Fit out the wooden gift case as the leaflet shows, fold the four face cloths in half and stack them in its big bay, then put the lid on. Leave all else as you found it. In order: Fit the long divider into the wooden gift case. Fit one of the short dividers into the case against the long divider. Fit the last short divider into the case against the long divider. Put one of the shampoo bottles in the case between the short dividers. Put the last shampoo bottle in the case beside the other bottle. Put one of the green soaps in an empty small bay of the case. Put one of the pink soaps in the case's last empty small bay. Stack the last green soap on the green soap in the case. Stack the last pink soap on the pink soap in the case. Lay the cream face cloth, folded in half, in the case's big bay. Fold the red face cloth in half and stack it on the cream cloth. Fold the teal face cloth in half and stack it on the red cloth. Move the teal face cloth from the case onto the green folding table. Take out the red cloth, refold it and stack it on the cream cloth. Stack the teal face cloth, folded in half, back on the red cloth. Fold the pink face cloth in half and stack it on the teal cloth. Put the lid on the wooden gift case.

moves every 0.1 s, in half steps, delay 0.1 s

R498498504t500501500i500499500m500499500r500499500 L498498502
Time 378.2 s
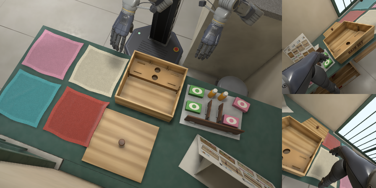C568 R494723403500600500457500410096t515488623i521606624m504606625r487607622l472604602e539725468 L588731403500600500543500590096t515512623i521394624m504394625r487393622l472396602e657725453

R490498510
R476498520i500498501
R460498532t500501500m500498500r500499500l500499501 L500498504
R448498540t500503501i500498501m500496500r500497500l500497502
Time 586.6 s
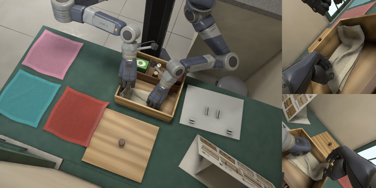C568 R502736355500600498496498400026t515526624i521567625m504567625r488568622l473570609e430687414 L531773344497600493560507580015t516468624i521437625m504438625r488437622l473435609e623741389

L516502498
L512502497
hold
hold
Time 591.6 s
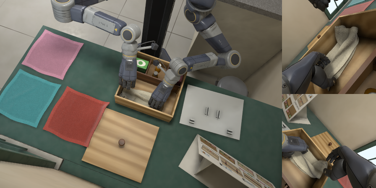C568 R502736355500600498496498400026t515526624i521567625m504567625r488568622l473570609e430686414 L535774347498600496559504581052t516483624i521416625m505415625r488419621l473417609e626741392

Lt499501500l499504500
Lr500503500
L506504503t499502500i500503500
L508506503
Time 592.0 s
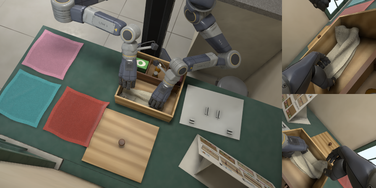C568 R502736355500600498496498400026t515526624i521567625m504567625r488568622l473570609e430686414 L535774347498600496559504581051t516483624i521417626m505417625r488424621l472422609e626741392

L512504501
L516504502
L518504500t499502500
L520504500
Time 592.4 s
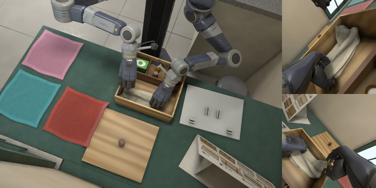C568 R502736355500600498496498400026t515526624i521567625m504567625r488568622l473570609e430686414 L537774347498600496559505581052t515485624i522417626m505417625r488424621l472422609e627741394

L522504500
L524504500
L524504500t500501500
L524504500
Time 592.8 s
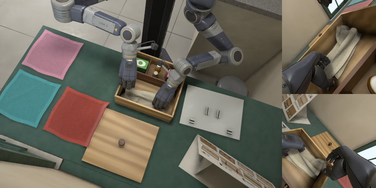C568 R502736355500600498496498400026t515526624i521567625m504567625r488568622l473570609e430686414 L541774347498600496559505581053t515486624i522417626m505417625r488424621l472422609e630741397

L524504498
L522504500
L518504500
L514504499
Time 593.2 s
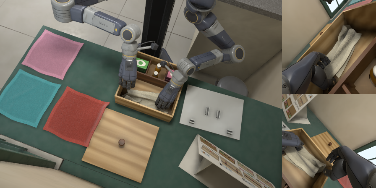C568 R502736355500600498496498400026t515526624i521567625m504567625r488568622l473570609e430686414 L544774347498600496559505580054t515486624i522417626m505417625r488424621l472422609e632741400

L512504499
hold
hold
hold
R504510502t500498500i500502500m500502500r500502500l500502500
